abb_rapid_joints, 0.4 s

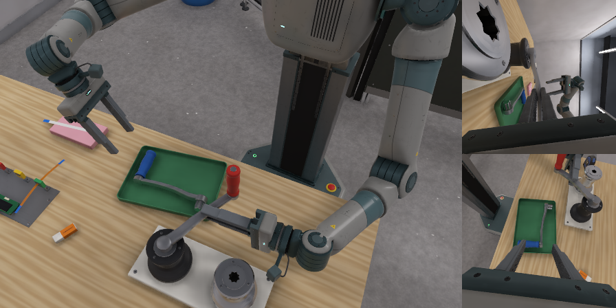R joints 45 58 -37 104 -86 95 -61, 540 -333 183, -6 43 -90, 99 15 0, 70. L joints 23 15 -23 87 -77 64 20, 601 -35 141, 9 -99 -5, 9 -4 100, 12. Torso joints 771. Camera 935 207 905, -53 -29 -80, -47 88 0
T_ROB_R: MoveAbsJ [45.0,58.1,-37.3,104.2,-86.1,94.7,-61.3], vmax, fine, tool0;
T_ROB_R: g_MoveTo 69.6;
T_ROB_L: MoveAbsJ [22.7,14.9,-23.2,87.0,-76.8,64.0,19.7], vmax, fine, tool0;
T_ROB_L: g_MoveTo 11.5;
Set_torso [771.4];

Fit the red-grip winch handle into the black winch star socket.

T_ROB_L: MoveAbsJ [22.8,14.9,-23.2,86.8,-76.8,64.0,19.7], vmax, fine, tool0;
T_ROB_L: g_MoveTo 35.5;
